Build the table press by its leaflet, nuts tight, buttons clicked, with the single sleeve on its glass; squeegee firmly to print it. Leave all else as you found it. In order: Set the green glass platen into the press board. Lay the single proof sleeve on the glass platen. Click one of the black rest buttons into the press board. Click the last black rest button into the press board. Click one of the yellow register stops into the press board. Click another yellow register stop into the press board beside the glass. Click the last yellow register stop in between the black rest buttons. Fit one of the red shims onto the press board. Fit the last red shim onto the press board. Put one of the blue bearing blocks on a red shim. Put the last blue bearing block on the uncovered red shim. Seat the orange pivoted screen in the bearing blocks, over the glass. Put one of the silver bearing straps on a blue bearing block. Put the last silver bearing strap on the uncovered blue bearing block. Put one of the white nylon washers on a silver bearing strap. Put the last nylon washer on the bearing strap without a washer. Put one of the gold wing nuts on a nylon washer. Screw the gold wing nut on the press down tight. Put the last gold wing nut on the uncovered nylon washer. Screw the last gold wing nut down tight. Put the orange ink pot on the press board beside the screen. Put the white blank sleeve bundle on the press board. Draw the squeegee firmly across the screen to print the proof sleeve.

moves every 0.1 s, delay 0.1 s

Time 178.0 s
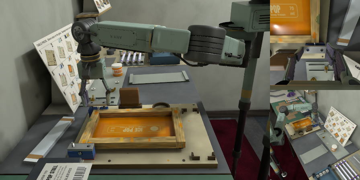C525 R459592433500600500400500508069e541539396

R500504500
R500509500
R500510500
R500508500
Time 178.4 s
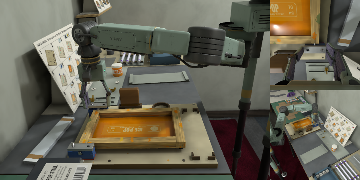C525 R459595433500600500400500508069e541540395

R500504501
hold
hold
hold
R500501500500500500511
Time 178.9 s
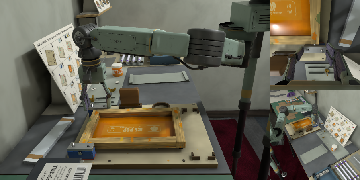C525 R459596433500600500400500508069e541540395

hold
hold
hold
hold
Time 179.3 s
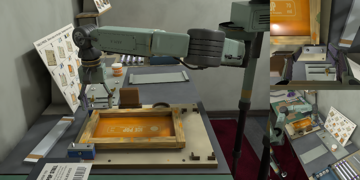C525 R459597434500600500400500508080e541541395

hold
R500491500
R501476502
R502464511500502500500
R504461524500505500500
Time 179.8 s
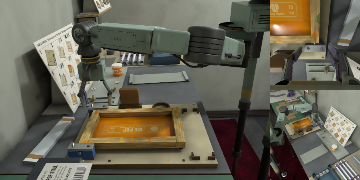C525 R459592434500600500400500508080e541538396

R504468532500507500460
R505479533500507500460
R506494535500507500460
R507507541500509499460
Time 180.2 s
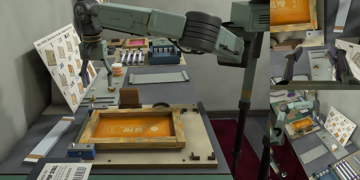C525 R460579446499600500401499516074e538532401

R507515547500510499467
R507518550501510500500e481509514
R508518551501511500500e480510516
R508517552500511500500e479508520
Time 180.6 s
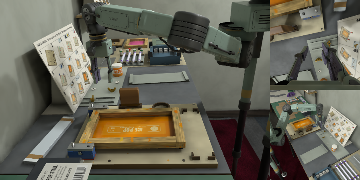C525 R463583465500600500405500530040e531533407

R508517551500511500500
R509517551501511500500
R508517551501511500500
R508517551500511500500
